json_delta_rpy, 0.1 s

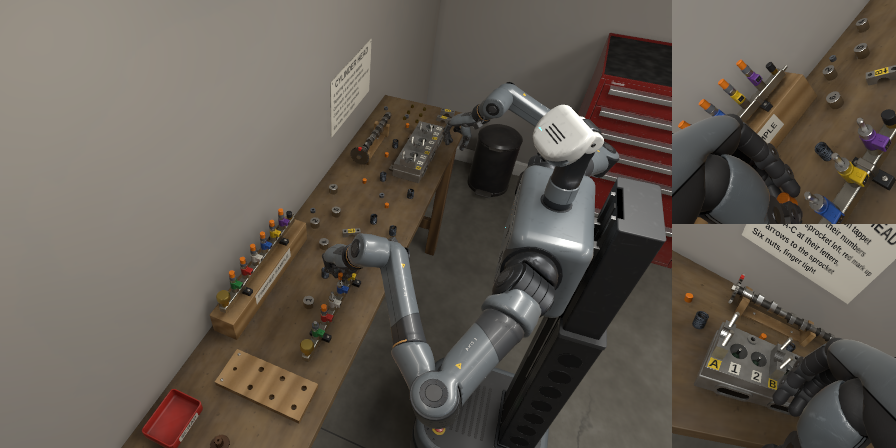R 342 -522 160, 1 1 -100, 92 -40 0, 36, tips 17 21 123, 26 73 125, 6 73 124, -13 40 66. L 509 154 146, 0 -1 -100, -90 43 -1, 5, tips 16 -35 123, 24 -56 125, 6 -58 124, -13 -42 57. Base. Camera 211 963 1194, 26 -66 -71, -93 -36 0

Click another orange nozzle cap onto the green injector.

{"left": {"position": {"x": 3.6, "y": 24.1, "z": -0.4}, "rotation": {"roll": -0.1, "pitch": 0.0, "yaw": 1.9}, "grip": 0.00}}
